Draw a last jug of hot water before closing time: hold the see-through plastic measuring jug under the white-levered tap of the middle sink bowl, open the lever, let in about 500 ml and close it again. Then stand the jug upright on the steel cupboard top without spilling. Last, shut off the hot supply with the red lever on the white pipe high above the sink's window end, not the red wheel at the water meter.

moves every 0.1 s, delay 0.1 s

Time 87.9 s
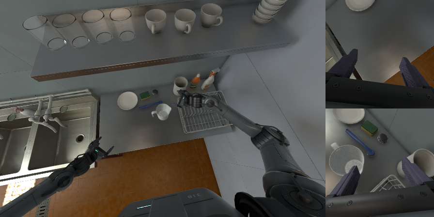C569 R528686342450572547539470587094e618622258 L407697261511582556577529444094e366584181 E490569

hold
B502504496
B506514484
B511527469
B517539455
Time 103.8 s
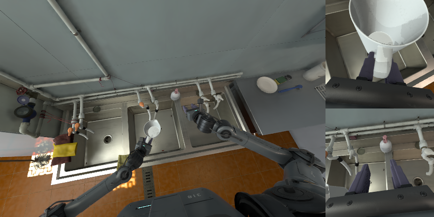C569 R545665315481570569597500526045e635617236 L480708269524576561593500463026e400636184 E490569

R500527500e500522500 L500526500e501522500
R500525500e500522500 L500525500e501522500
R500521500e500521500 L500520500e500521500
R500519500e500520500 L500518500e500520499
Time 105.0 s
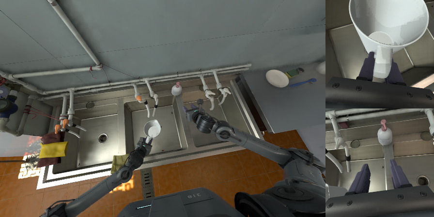C569 R545666315481570569596500526045e635617236 L480709269524576561593500463026e400636184 E490569

R500512500e500518500 L500511500e498517499
L499504500e499508499
L499501501
hold
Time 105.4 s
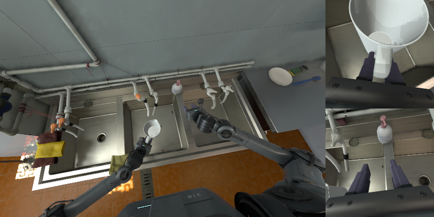C569 R545664315481569569597500526045e635617236 L479707269524576561593500463026e399635183 E490569

hold
R500501500
R499501500500500500497 L500501500
R496501502 L500506501
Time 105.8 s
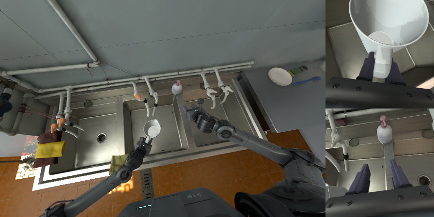C569 R545664315481570569596500526045e635617236 L480708269524576561593500463026e399635183 E490569

R491502503500501500500 L500514503
R484504505500502500500 L500524506
R478505506500503500500 L500533507
R471505508500503500500 L500539508
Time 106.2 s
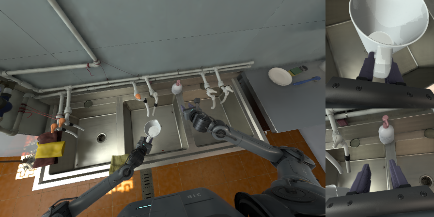C569 R538666317483570570597500524042e629623239 L480718271524576561593500463026e403638186 E490569

R467506510500503500500 L500542509
R465507511500504500500 L500543510
R465507511500504500500 L500543509
R464507511499503500500 L500542511
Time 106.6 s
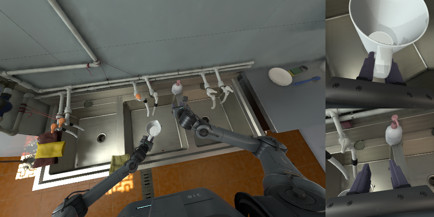C569 R525668321486570570598500519042e619628249 L480735275524575561593500463026e410642189 E490569

R464507511499503500500 L499541515
R464507510500504500500 L497533521
R464506511500504500500 L496525526
R464506511500504500500 L495515530
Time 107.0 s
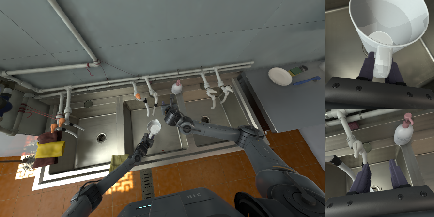C569 R507672327491570571599500513042e598630264 L479752284524575561593500463026e424648201 E490569

R466507509499503500500 L494508532
R471506508499503500500 L494503533
R476505507500503500500 L495500532
R482503505 L496499525
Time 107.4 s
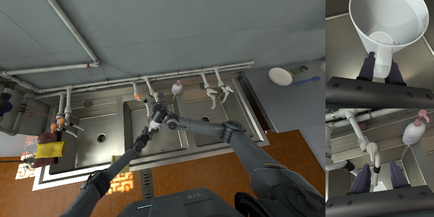C569 R494674330495571571600500507042e583631269 L477755298524575561593500463026e429647212 E490569

R489502503500501500500 L497499518
R495502501 L498500509
R498501500
hold
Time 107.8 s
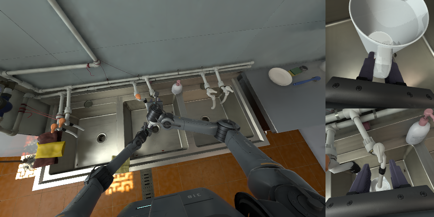C569 R491675331496571571600500506042e579631270 L476755303524576561593500463026e431647216 E490569

hold
R500506505
R500512511
R499516516e492508492
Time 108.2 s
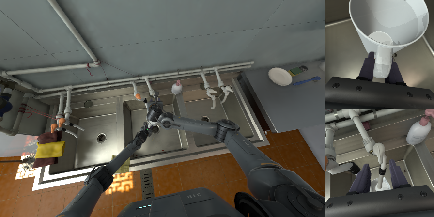C569 R491678334496571571600500507042e579632269 L476755303524575561593500463026e431647216 E490569

R498517518
R499517515
R500512512
R500507506
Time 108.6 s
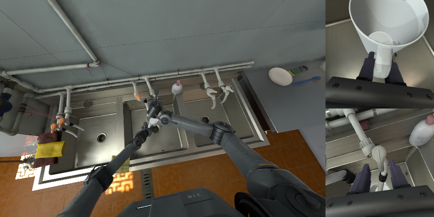C569 R490684340496571571600500506042e575634267 L476754303524575561593500463026e431647216 E490569

hold
R500500500
R500499500500500500460
R500499500500500500460
R500500500500500501460
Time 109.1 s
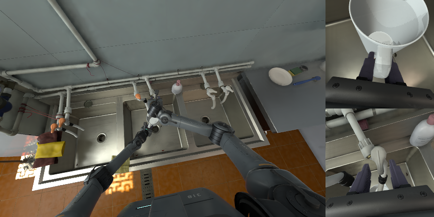C569 R490685341496571571600500507042e574634267 L476754303524575561593500463026e431647216 E490569

hold
R500500500500500500500
R500500500500500500469
hold
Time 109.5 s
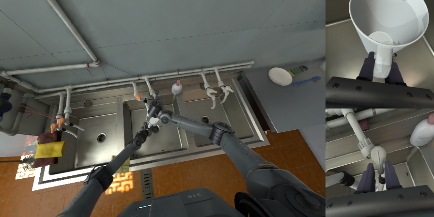C569 R491685341495571571600500506017e575634267 L476754303524575561593500463026e431647216 E490569

hold
hold
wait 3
R499499500500494500500
R501499501500488500500
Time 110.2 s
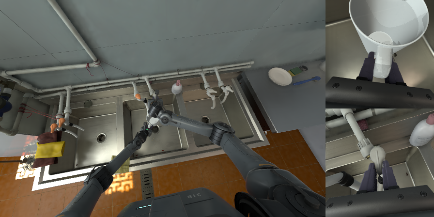C569 R491685341493571570600500509017e576635266 L476754303524575561593500463026e431647216 E490569

R502500501500483500500
R503500502501481499500
R504500503501481499500
R504500504501481499500e518501492
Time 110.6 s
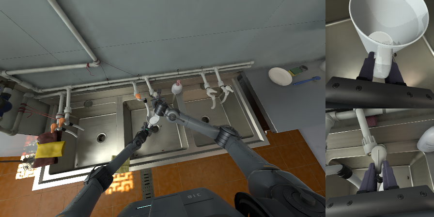C569 R492685341476571566594501533017e584637262 L476754303524576561593500463026e431647216 E490569

R504500504501480499500e516499495
R504500505502480500500e516496500
R503500505502480500500e514494504
R503500505501480500500
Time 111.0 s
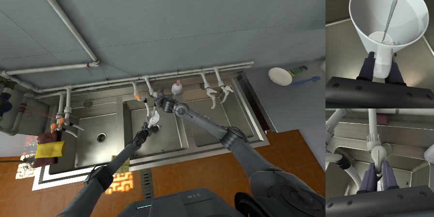C569 R494685341459571557582501557017e590636261 L476755303524576561593500463026e431647216 E490569

R502500506501481500500
R502500506501481500500
R501500506501480500500
R501500506501480500500
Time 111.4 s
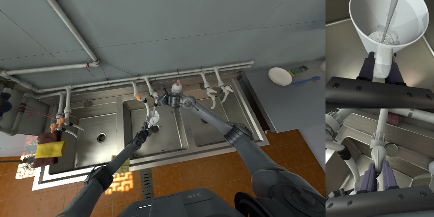C569 R495685343445571544564501577017e594631265 L476755303524576561593500463026e431647216 E490569

R500500507501481500500
R500500507501481500500
R499500506501483500500
R499500506501485500500
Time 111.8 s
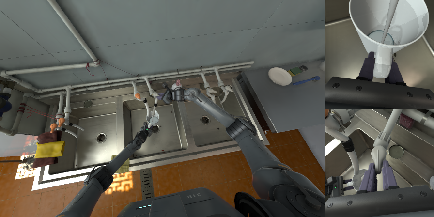C569 R496685344436571529542501591017e594626271 L476755303524576561593500463026e431647216 E490569

hold
R497499503501496500500
hold
hold
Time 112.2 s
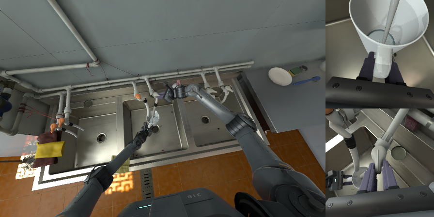C569 R497685344434571525536501593017e593624273 L476755303524576561593500463026e431647216 E490569

hold
hold
hold
hold
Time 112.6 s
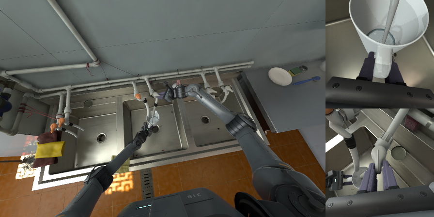C569 R497685344434571525536501593017e593624273 L476755303524576561593500463026e431647216 E490569

hold
hold
L498498503
hold
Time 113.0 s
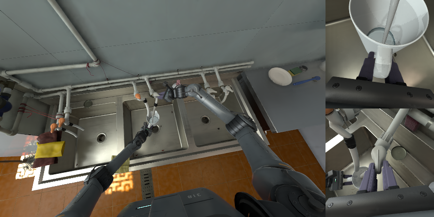C569 R497685344434571525536501593017e593624273 L476755303524576561593500463026e431647217 E490569

hold
hold
hold
hold
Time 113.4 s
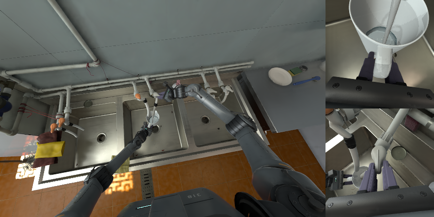C569 R497685344434571525536501593017e593624273 L476754303524576561593500463026e431647217 E490569

hold
hold
hold
hold
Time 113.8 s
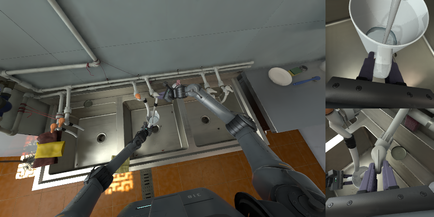C569 R497685344434571525536501593017e593624273 L476754303524576561593500463026e431647217 E490569

hold
hold
hold
hold
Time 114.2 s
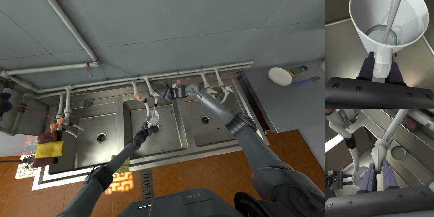C569 R497685344434571525536501593017e593624273 L476755303524576560593500463026e431647217 E490569

hold
hold
hold
hold
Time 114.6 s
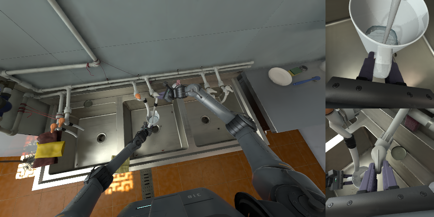C569 R497685344434571525536501593017e593624273 L476755303524576560593500463026e431647217 E490569

hold
hold
hold
hold
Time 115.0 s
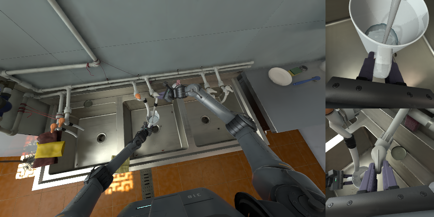C569 R497685344434571525536501593017e593624273 L476755303524576560593500463026e431647217 E490569

hold
hold
hold
hold
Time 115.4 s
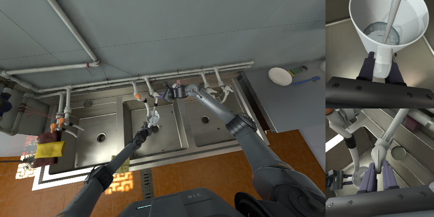C569 R497685344434571525536501593017e593624273 L476755303524576560593500463026e431647217 E490569

hold
hold
hold
hold
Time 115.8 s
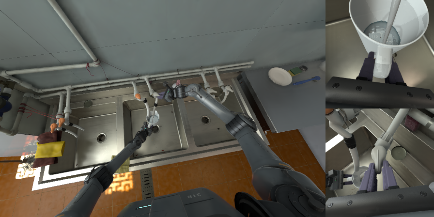C569 R497685345434571525536501593017e593624273 L476755303524576560593500463026e431647217 E490569

hold
hold
hold
hold
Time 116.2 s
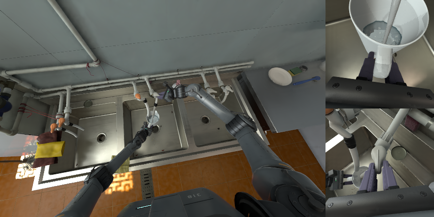C569 R497685345434571525536501593017e593624273 L476755303524576560593500463026e431647217 E490569

hold
hold
hold
hold
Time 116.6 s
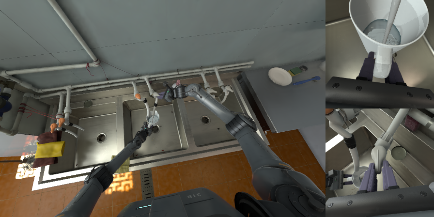C569 R497685345434571525536501593017e593624274 L476755303524576560593500463026e431647217 E490569

R496500501501504500500
R495500500501511500500
R494500499501516500500
R493500498500518500500e499516482
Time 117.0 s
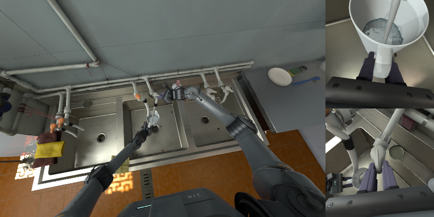C569 R497685344438571534548499588017e594627270 L476755304524576560593500463026e431647217 E490569

R492500497500519501500
R491500496500520501500
R490500496499520501500
R490500496499519501500
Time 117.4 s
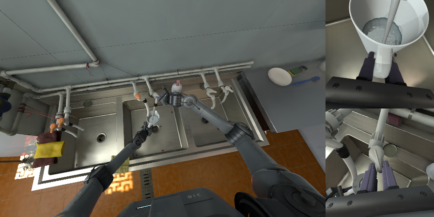C569 R496685343451571550571499571017e593633263 L476755303524576560593500463026e431647217 E490569

R490500497500519501500
R490500498500519501500
R490500498500519501500
R489500499500519501500
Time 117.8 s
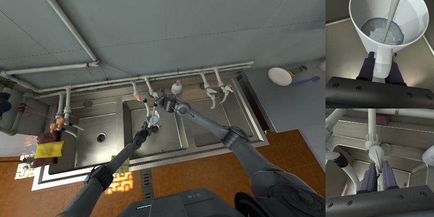C569 R494685341467571562588499548017e589636260 L476755303524576560593500463026e431647217 E490569

R489500500500519501500
R490500500500519502500
R490500501500519501500
R490500502500519501500
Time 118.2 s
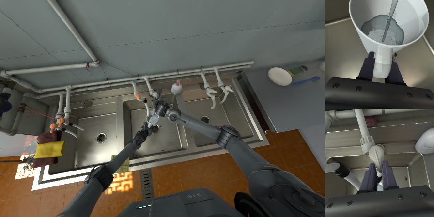C569 R492685340485571569598499522017e581636263 L476755303524576560593500463026e431647217 E490569

R490500502500518501500
R490500503500518501500
R491500503499517501500
R492500504499514501500
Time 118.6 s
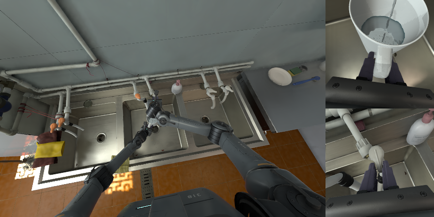C569 R490685340504570571600499495017e570633269 L476755303524576560593500463026e431647217 E490569

R494500504500509501500
R494500504
hold
hold
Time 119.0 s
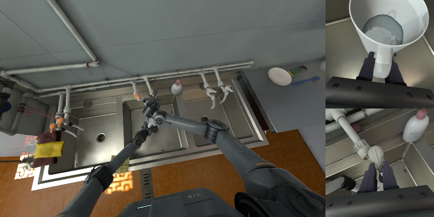C569 R490685340507571570600500491017e567633269 L476755303524576560593500463026e431647217 E490569

R494500504500504500525
hold
hold
hold
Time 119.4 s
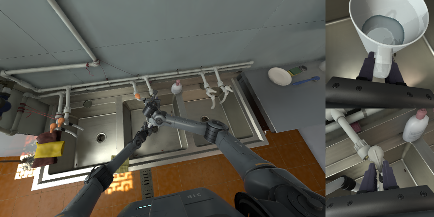C569 R490685340507571570600500490017e567633269 L476755303524576560593500463026e431647217 E490569

hold
hold
hold
hold
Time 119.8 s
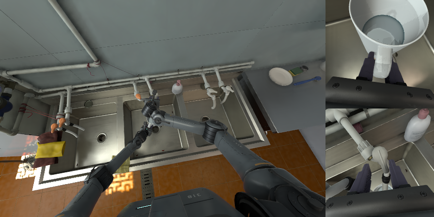C569 R488685341508571570599500489042e566633269 L475755304524576560593500463026e431647217 E490569

L503498500502501499500
hold
hold
hold
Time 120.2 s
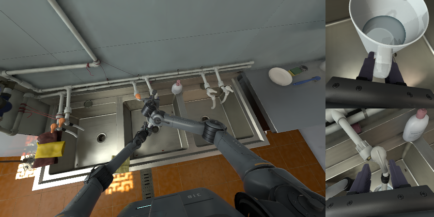C569 R489685341509571570599500487042e565632269 L476755304524576560593500462026e431647217 E490569

hold
hold
hold
R500500501
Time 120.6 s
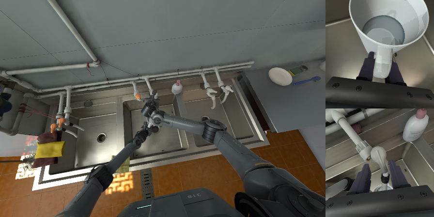C569 R489685341509571570599500487042e565632269 L476755304524576560593500462026e431647217 E490569

hold
hold
hold
R500494495 L501498494
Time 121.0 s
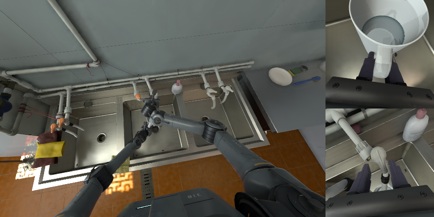C569 R489685341509571570599500487042e565632269 L476755304524576560593500462026e431647217 E490569

R500488488 L502498486
R506481480500498500500 L504499475e493504477
R514477476500496500500 L506496468
R529480478501494500500 L507493464
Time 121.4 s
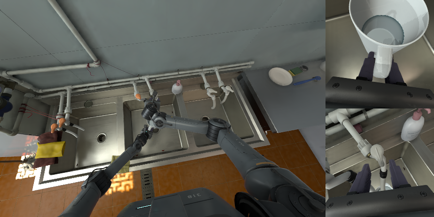C569 R492677333507571570600500491042e573630272 L477754294524576560593500462026e428648208 E490569

R540486482501493500500 L507488465
R547489485500492500500 L505479468
R548490486500491500500e558497479 L505469474
R548491486500491500500 L503459483
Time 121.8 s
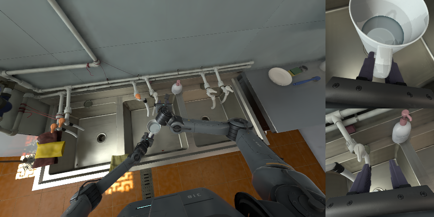C569 R511672325498570571600500503042e598627268 L479746279524576560593500463026e418646196 E490569

R547491487501491500500 L502453490
R546491488501491500500 L501451495
R545491488501491500500e546501440 L501452496e480489486
R543492488500492500500 L501451496
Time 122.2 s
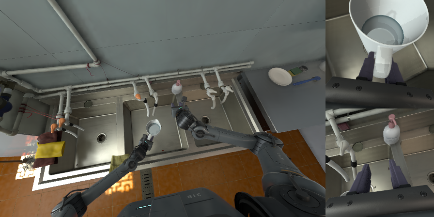C569 R531668319487570571599501517042e621627246 L480726275524577560593500463026e407641189 E490569

R539492489500493500500 L501450496
R530494493501494500500 L500449498
R520496496501496499500 L501450498
R509498498 L501451496
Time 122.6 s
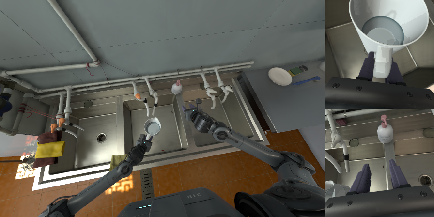C569 R545665315482569570597500526042e633621232 L480705272524577560593500463026e399635186 E490569

L500450496
R500500501 L500450496
L500451497
L501456497
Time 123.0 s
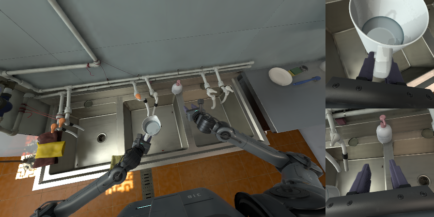C569 R545665315482569570597500526042e634620232 L480684270524577560593500463026e393631185 E490569

L501462498
L501472499e500499497
L501481500e502500497
L500490500502500499500e501499499
